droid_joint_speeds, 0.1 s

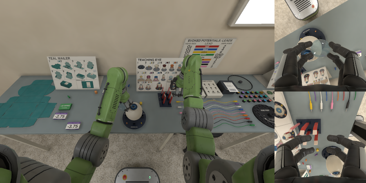R joints 10 18 61 30 131 143 -65, 599 -263 193, 0 12 -99, -100 -1 0, 37, tips 19 -28 132, 18 24 130, -18 24 131, -18 -24 130. L joints -15 -15 86 48 107 163 5, 480 90 203, 0 0 -100, 45 89 0, 43, tips 18 30 146, 18 -29 146, -18 -28 146, -18 29 146. Torso joints 805. Base. Head 0 50. Camera 111 0 787, 64 0 -77, 0 -100 0

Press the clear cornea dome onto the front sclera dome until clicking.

[0.00, 0.00, 0.02, -0.01, -0.02, 0.02, -0.01, 0.73, 0.000, 0.000, 0.000, 0.000, 0.000, 0.000, 0.000, 0.000, 0.000, 0.000, 0.000, 0.000, -0.34, 0.58, -0.38, -0.19, -0.02, 0.03, 0.32, 0.78, 0.000, 0.000, 0.000, 0.000, 0.000, 0.000, 0.000, 0.000, 0.000, 0.000, 0.000, 0.000, -0.007, 0.000, 0.000, 0.00, 0.00, 0.00]
